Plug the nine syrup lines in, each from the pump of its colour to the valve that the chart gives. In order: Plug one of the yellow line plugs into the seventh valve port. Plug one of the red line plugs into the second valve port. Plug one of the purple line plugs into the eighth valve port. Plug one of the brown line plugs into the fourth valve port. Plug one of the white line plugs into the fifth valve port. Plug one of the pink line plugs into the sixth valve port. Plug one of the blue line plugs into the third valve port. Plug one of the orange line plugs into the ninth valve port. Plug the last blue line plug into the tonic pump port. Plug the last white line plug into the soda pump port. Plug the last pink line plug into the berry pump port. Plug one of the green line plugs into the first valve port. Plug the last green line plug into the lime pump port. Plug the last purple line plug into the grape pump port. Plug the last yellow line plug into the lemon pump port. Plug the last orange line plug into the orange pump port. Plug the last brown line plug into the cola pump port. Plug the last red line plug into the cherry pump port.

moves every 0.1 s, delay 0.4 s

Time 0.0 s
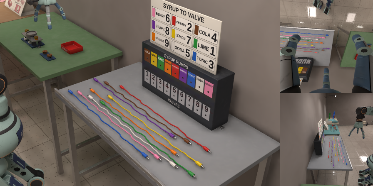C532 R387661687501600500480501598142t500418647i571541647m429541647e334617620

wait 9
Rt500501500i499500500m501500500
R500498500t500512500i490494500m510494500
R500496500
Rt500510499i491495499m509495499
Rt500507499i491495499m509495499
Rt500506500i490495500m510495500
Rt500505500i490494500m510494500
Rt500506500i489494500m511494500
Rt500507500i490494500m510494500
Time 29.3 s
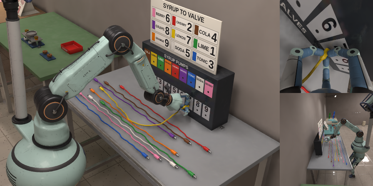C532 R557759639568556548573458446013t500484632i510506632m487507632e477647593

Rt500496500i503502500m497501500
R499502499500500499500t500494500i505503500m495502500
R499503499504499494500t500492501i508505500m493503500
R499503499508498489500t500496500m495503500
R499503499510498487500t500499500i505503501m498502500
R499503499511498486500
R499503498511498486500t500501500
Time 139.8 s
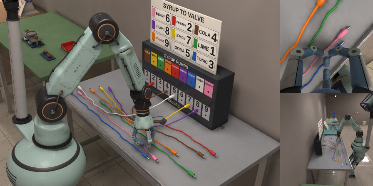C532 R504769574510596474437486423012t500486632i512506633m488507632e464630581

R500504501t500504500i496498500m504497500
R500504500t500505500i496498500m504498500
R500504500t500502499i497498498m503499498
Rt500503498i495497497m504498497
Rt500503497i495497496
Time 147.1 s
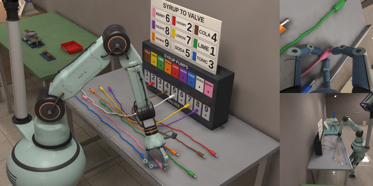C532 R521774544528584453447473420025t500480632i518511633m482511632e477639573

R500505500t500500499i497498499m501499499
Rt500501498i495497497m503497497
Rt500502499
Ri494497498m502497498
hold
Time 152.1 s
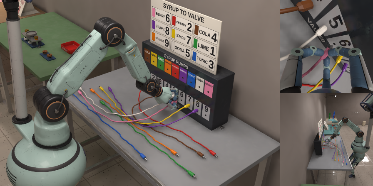C532 R543758647559568543578464450014t500484632i512506632m487508632e468640597

hold
R503500501499500501500
R505500501497500503500
R506500501497500503500
R506500501498500502500
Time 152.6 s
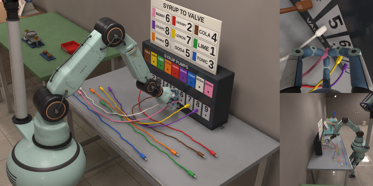C532 R543758648559568543578464450013t500484632i512506631m487508632e468640597

R504501501499500502500
R503501501
R503501501
R503501502
R503500502
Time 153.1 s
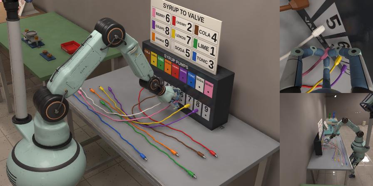C532 R546758648557572541580465451013t500484632i512506631m487508632e469641597

R502500502
hold
R501500501
hold
Ri498499499m508490492
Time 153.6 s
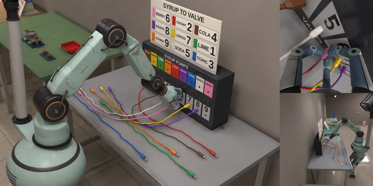C532 R547759649556572541580465451013t500484632i512506631m487508632e470642598

Rt500509494i496498497m510489490
R501499501501500498500t500510494i494497497m511488489
R502499502502500496500i495498497
R503500503504500494500t500509494i497499499
R504500502506500492500
R504499502507500491500
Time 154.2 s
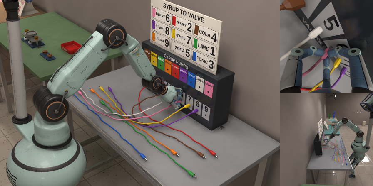C532 R547759649557571541580465451012t500484632i510505629m487508632e470642598

R503499502506500491500i500500501m511488489
R502499502504500494500t500511494i494497496m514492491
hold
hold
hold
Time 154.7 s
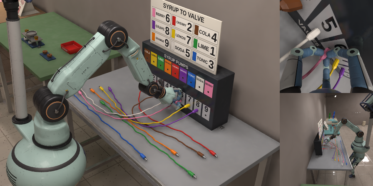C532 R549758650565559547575459447011t500484632i508504629m487507632e472645599

R500501500
R499502499500500500500t500507496i499499499m509494493
R499502499t500498499i507504503m500499497
R499502499t500493500i512507505m493502499
R499503499504499494500t500492500i513507505m492502500
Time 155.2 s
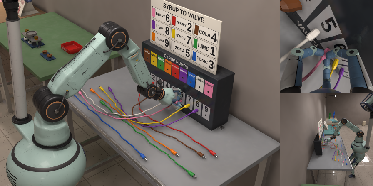C532 R548758650567557548574459447010t500485633i507504628m488509633e472645599

R499504499508498488500t500493501i508505503m491502501
R499505499510498486500t500495500m494502501
R499505499511499485500m495502500
R499505498511499485500m497501500
R499505498511498486500
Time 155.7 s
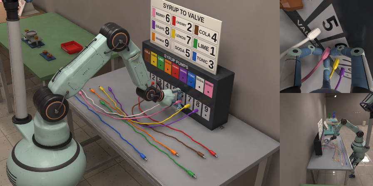C532 R548759650570549552571456445028t500478633i519511632m481511633e474649600

R499503499507499491500m499500500
Rt500501500
Rt500502500m502499500
Rm503499500
hold
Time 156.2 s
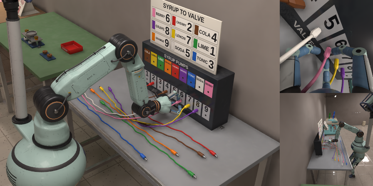C532 R548760650577522560562451439033t500475633i520512633m477512633e482661602

Rt500504500i496497500m505498500
R500499500t500504500
R500498500t500504500i495497500m505498500
Rt500503500i495497500m504497500
Rt500503500i495497500m504497500
Rt500504500i495497500m504497500
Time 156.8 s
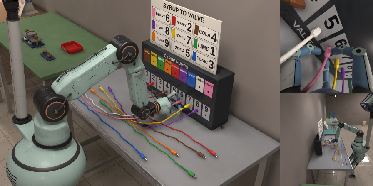C532 R548760650577521560562451438027t500478633i518511633m481511633e482662602

Rt500504500i500500499m505497500
Rt500504500m505498500
Rt500501499i495497497m503499498
R501500502t500504496i490494494m506496494
R503500502t500506495i487492492m509494492
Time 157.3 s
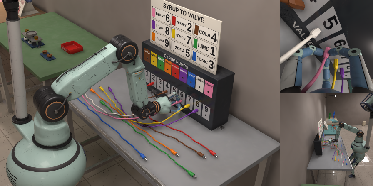C532 R548759650577521560562451438015t500484633i513507634m487507633e482661602

R503501503t500507495i487493492m510494492
R504501503t500508495i486493491m511494492
R505502504t500509494i485492490m512494491
R505502504
R506502505m513494491
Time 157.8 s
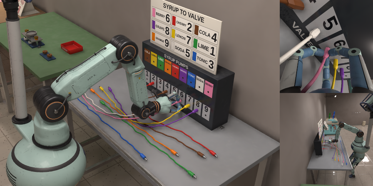C532 R548759650577521560561451438012t500485632i513507632m489506632e482662602

R507502505
R507502506
R508502506
hold
hold
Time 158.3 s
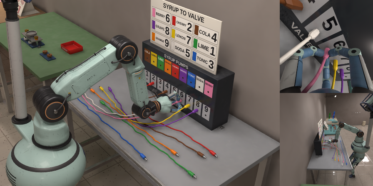C532 R549759651577521560561451438012t500485631i512507631m489506631e482662602

R502502502t500507497i488493493m510495494
R499502500t500502499i496497498m504498498
Rt500499500i501500500m499500500
Rt500497499i502501499m497501499
R499497500t500495500i504502499m496502499
R497491498t500492501i507504500m492504501
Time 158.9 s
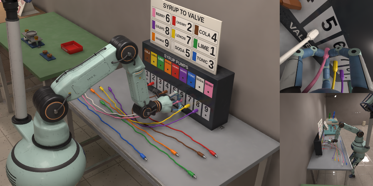C532 R549759651577521560561451438012t500485631i513507632m489506631e482662603

R493485495t500495501m491505501
R489480492i503502501m494503501
R485477488t500499501m497502501
R481476483500501500500
R480482479498506503500m500501501
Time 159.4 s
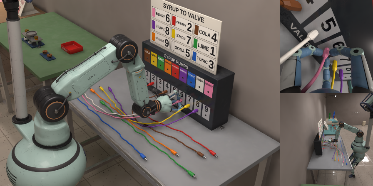C532 R548757650577521560562451438025t500478632i518510632m483509632e480658602

R482490477496512506500m501500500
R483495476495515508500
R484497476496516509500
R483497475496517509500
R483499476496516509500
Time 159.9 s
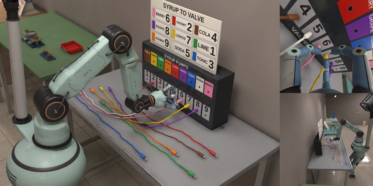C532 R539746641580525555559452436031t500477633i520511632m479512633e472644598

R483500476497516510500
R483500475497517510500
R483501475498517510500
R483502476498517510500
R484503475499517510500
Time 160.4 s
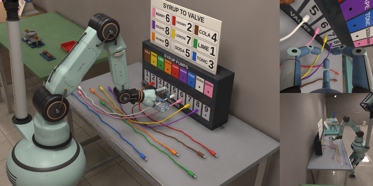C532 R530745627587541528546455424030t500477633i520511632m480512633e460633598

R484504476500516510500
R484505476500516510500
R485505476501516510500
R485505475501516510500
R485505475502516510500
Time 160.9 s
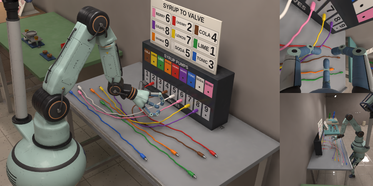C532 R521746613582557501529459414030t500477633i520511632m480512633e451626595

R485505476503516510500
R485505475503516510500
R485505475503516509500
R485505475504516509500
R485505475504516509500
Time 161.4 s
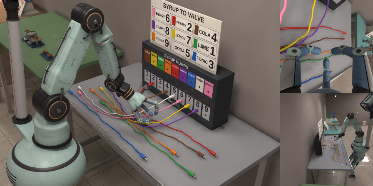C532 R513749598568571481510465407030t500477633i520511632m480512633e447622591

R485505474505516508500
R486505475505515508500
R486506475505515508500
R487508476506516507500
R489511478507516507500
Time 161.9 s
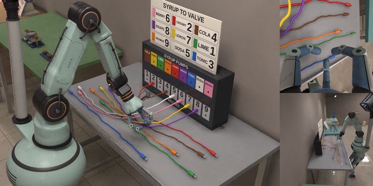C532 R504752584547582469486472405030t500477633i520511632m480512633e446620584

R492515484506513505500
R495520489505510504500
R497520494502506503500
R498516497
R498512499
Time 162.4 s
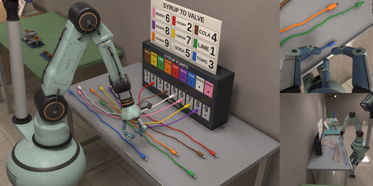C532 R496757571527591468463479409030t500477633i520511632m480512633e449620579

R499509500
R500505500
hold
hold
hold
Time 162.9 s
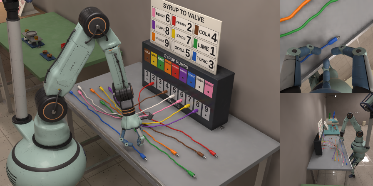C532 R494766569521593469457481412030t500477633i520511632m480512633e457625581

R501504498500499500500t500505500i496498500m504497500
R502508497500498500500
R503509497500497500500t500505500i496498500m504498500
R502508497t500504500i496497500m505498500
R501506498500499500500t500503500i496497500m505498500
